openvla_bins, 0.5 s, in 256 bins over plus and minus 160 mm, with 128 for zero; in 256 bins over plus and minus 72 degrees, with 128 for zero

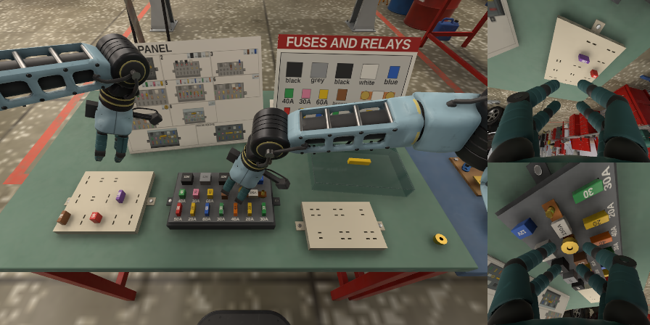R -16 59 556, -28 48 83, -43 71 -56, 37, tips 19 -26 130, 19 28 131, -19 19 129, -19 -19 129. L -313 -28 510, -47 67 57, 35 73 -58, 25, tips 19 20 131, 19 -21 131, -19 -21 131, -19 20 131. Base. Head 0 52. Camera 542, 0 -62 -78

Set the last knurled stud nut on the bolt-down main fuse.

129 126 123 128 128 128 85 128 129 128 128 127 128 128 130 128 128 127 128 128 128 127 128 128 128 56 128 128 128 128 128 128 128 128 128 128 128 128 128 128 128 128 128
